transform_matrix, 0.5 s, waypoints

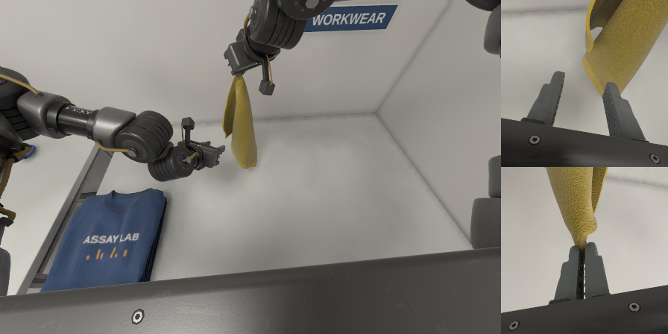R 615 -19 1199, 64 30 -71, -46 89 -5, 4. L 530 76 998, 73 -35 -59, -43 -90 0, 43. Base. Head -5 55. Camera 122 -6 1453, 57 -5 -82, -9 -100 0
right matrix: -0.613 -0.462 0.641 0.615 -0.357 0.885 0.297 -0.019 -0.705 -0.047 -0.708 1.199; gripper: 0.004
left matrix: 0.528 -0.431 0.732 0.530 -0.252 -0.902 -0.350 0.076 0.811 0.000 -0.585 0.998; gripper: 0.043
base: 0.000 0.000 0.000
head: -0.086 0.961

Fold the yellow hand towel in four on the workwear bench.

right matrix: -0.613 -0.460 0.642 0.615 -0.356 0.886 0.296 -0.019 -0.705 -0.047 -0.707 1.198; gripper: 0.000
head: -0.084 0.960
